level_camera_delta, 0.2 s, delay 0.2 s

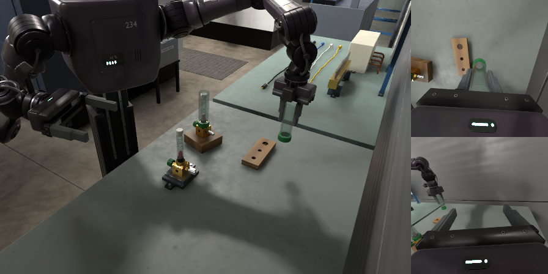R -220 327 542, 97 9 -23, -24 4 -97, 110. L 265 458 788, 1 100 0, 78 -1 -63, 35. Base. Camera 628, 1 56 83, 100 -2 0

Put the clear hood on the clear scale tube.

R500501499 L410470476500469501466 B500500500
